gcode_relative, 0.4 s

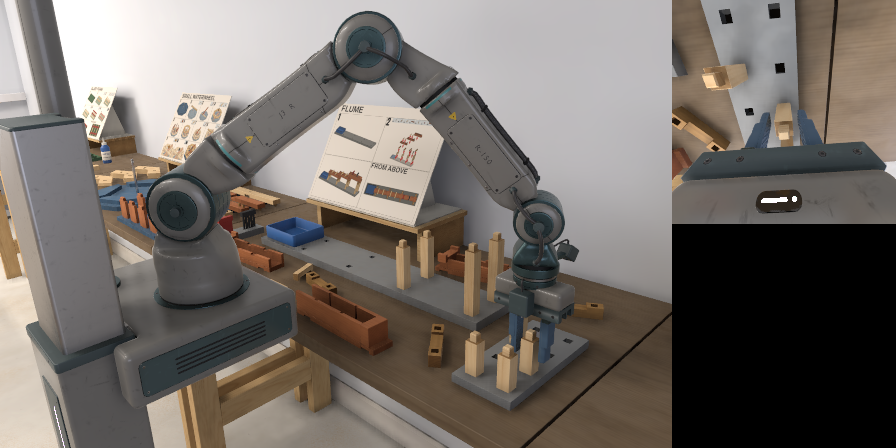R 403 -437 58, 0 0 -100, 0 -100 0, 38. Base. Camera -329 -837 548, 61 73 -32, 75 -66 -5

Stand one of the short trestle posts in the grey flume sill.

G91 G1 X0.0 Y0.0 Z-0.6 A0.0 B0.0 C0.0 S10.2
